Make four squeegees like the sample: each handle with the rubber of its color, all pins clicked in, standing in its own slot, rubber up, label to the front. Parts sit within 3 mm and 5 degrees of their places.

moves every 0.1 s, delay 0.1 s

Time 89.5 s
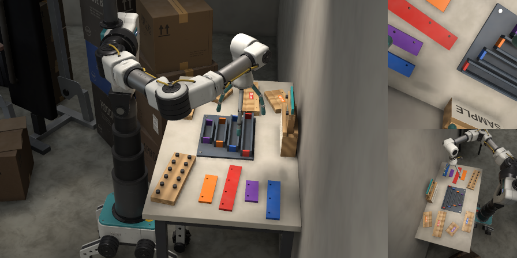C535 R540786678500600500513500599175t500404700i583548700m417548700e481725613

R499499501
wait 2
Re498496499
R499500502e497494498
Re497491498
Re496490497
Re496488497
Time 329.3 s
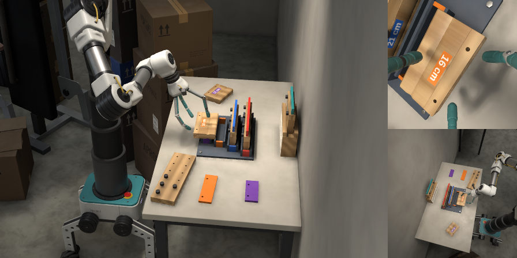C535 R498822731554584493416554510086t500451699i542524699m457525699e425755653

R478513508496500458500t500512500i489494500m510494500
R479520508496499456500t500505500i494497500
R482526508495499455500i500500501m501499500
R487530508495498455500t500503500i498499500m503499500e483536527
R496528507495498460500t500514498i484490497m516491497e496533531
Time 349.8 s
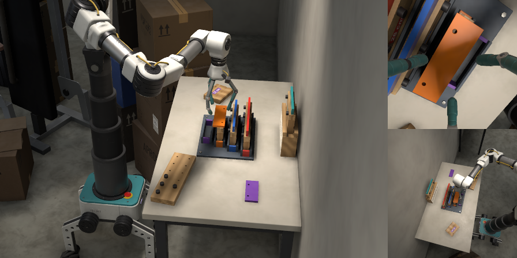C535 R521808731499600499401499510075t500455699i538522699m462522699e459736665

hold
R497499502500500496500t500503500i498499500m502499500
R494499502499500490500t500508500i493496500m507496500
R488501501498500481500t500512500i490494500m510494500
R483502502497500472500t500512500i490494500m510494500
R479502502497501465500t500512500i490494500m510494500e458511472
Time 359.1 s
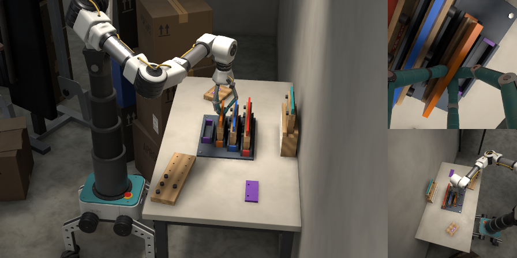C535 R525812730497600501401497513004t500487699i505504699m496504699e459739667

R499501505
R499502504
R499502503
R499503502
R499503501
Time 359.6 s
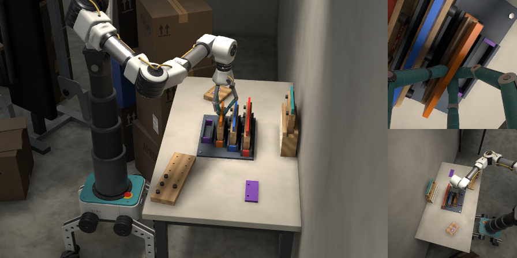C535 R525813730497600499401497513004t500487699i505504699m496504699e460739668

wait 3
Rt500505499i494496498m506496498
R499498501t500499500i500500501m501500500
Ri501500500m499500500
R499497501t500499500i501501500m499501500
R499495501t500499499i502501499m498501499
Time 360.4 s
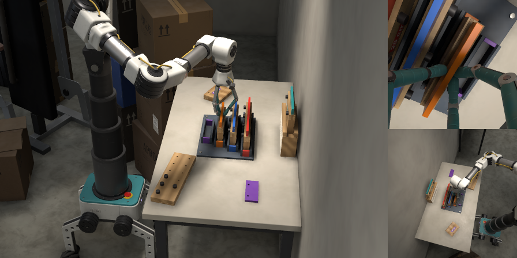C535 R525814730497600499401497513007t500485700i506505700m495505700e460740668

R498492501t500498500i503501500m497501500
R494486500t500493500i510505500m489505500
R488482497
R479481488t500497500
R470483477t500502500i502501500
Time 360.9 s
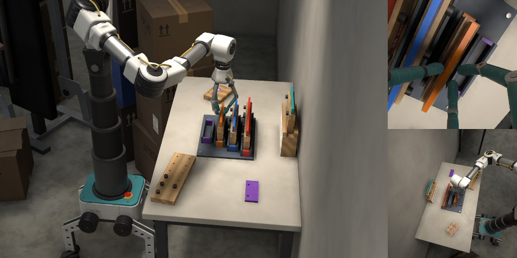C535 R523811730497600499401497513024t500478699i514509700m486509700e459738667

R463489463500500499500t500503500
R459495451m500499500
R457501442500500499500
R457503438500500498500
R457504436
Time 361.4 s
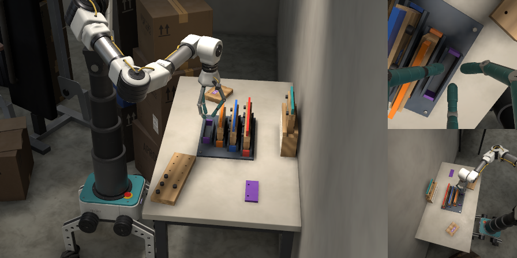C535 R509807715498600500401498513026t500481699i516510700m483510700e444734652

R457504436500499499500
R457505437
R458506437
R459511438
R460517440
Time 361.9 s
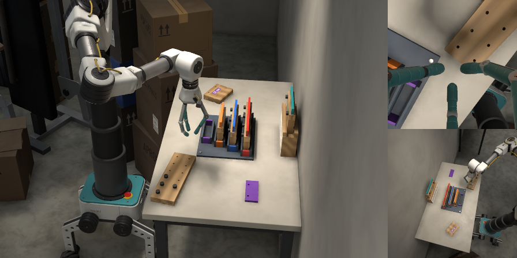C535 R490810686500600500401500512026t500481699i516510700m483509700e411722637

R461525442
R463533445
R467536451499499499500
R472534459
R479526469
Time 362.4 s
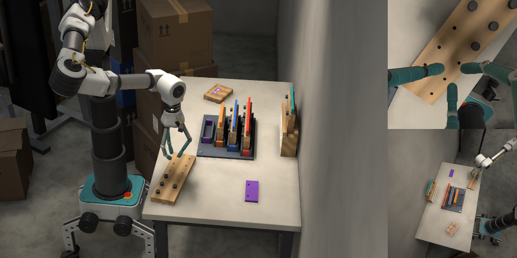C535 R476822663500600500401500512026t500481699i516510700m483509700e395714634

R486518480500500500500
R492509489
hold
hold
hold
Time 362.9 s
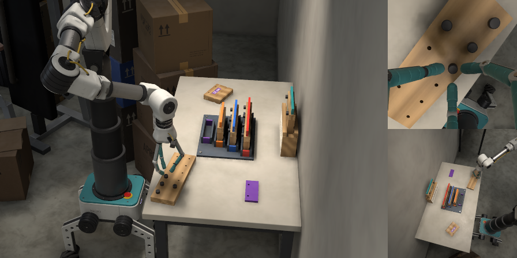C535 R471829656500600500401500512026t500481699i516510700m483509700e393713634

hold
R499503502
R498507502
R498513502
R499516502
R499515502
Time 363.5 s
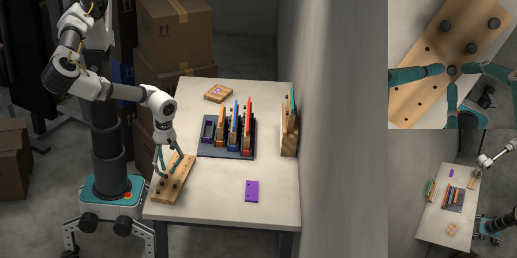C535 R471832656500600500401500512026t500481699i516510700m483509700e394715634

R499511501
R499506501
hold
hold
hold
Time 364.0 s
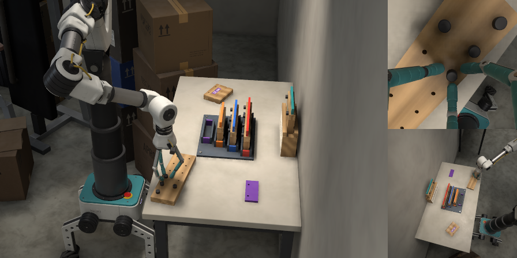C535 R471836656500600500401500512026t500481699i516510700m483509700e394716634

hold
Rt500505500i495497500m505497500
hold
Rt500505500m505497500
Rt500505500i495497500m505497500
Rt500505500i496497500m505497500
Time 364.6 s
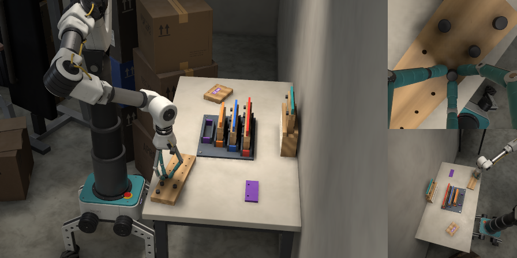C535 R471836656500600500401500512014t500486700i511507700m489506700e394716634

Rt500501500i499499500m502499500
Rt500505497i493495496m508495496
Rt500510495i486492493m514492493
Rt500514495i482490492m518490492
hold
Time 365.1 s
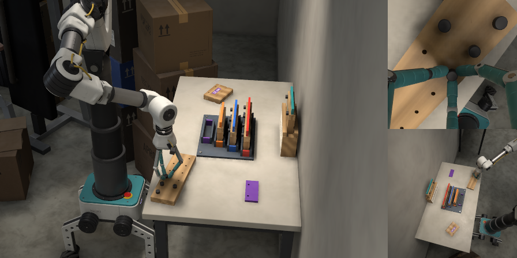C535 R471836656500600500401500512011t500488699i510506699m490506699e394716634

R499497502
R499495501
R499488503500500499500m517489493
R500480505500500497500
R502472513499500493500
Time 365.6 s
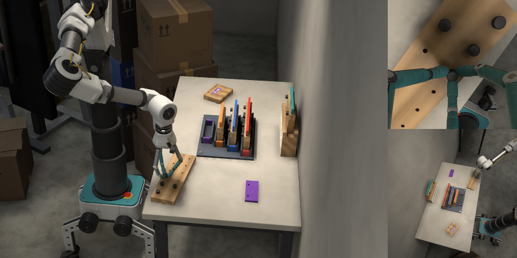C535 R471834656501600500401501512010t500488699i510506699m490506699e394715634

R505467525498500485500
R508469538497500479500
R510475548497500473500
R511481553497500470500
R512486556498499469500
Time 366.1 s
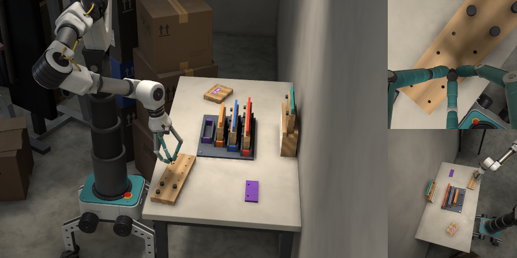C535 R476822669529595494405530511010t500488699i510506699m490506700e386708634

R513489557498499469500
R514491557498498469500
R518495559498499467500
R524498563497499463500e530560509
R529502568497499459500e537579518
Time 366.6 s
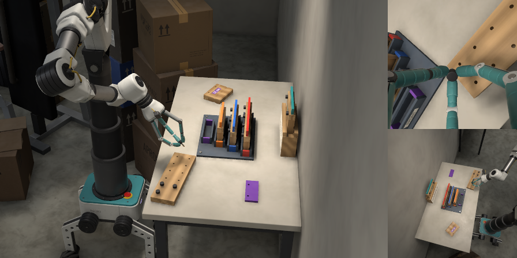C535 R485819689563577491423564508010t500488699i509506699m490506700e389716634

R534505572497498456500e542593531
R536507569497498457500i484489493m517489492e539594541
R537509561497499460500e536585547
R535509546497499467500e531566544
R533509530498499475500
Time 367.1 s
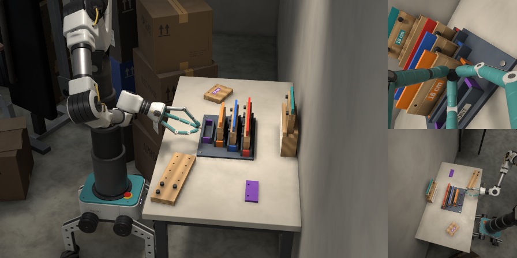C535 R502819714595530489470595503010t500488699i510506699m490505699e405752647

R527508515498500483500
R520506506499500489500
R512504502
hold
R502500501
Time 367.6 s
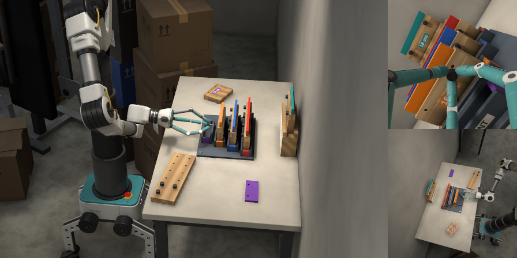C535 R511821719599510488490600501010t500488699i510506699m490505699e413766657

hold
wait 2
R502499500
R505499500
R507499499
R507499500
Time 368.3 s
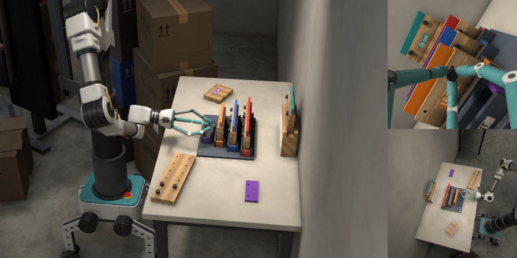C535 R513821719599510488490600501010t500488699i510506699m490505699e414766658

R507499500
R508500500
R510500500
R511499500
R508499500
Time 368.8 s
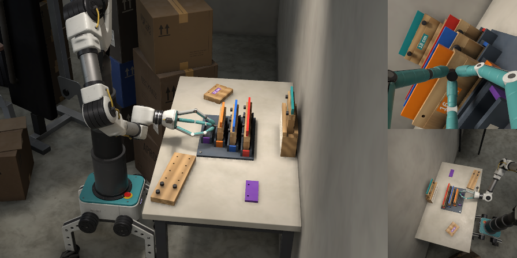C535 R516822718599510489490600501010t500488699i510506699m490505699e415766658

hold
hold
hold
Rt500510497i488492495m513492494
Rt500503499i496497498m505497498
Rt500499500i501500500m499500500
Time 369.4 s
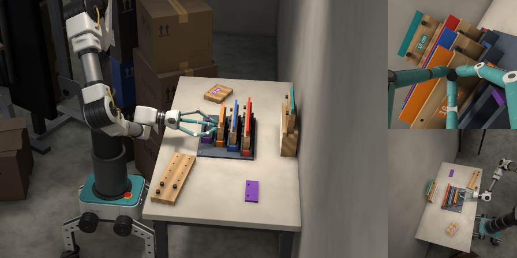C535 R518822718599510488490599501010t500488699i510506699m490506699e416766659

Rt500499500i501501500m499501500
Rt500498500i501501500m498501500
Rt500498500i502501500m498501500
Rt500495500i505502500m495503500
Rt500496500
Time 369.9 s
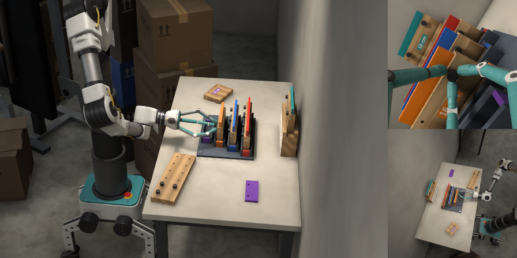C535 R518822718599510488490600501017t500485699i512508699m487507700e416766659

hold
hold
R498499501
R494499502
R489499502
R485500503t500499500
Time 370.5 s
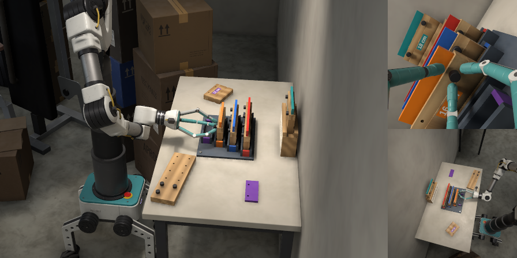C535 R517822718599510488490599501025t500481699i516510699m483510700e416766658

R485499504
R490496510
R496492516
R502492515
R506494509
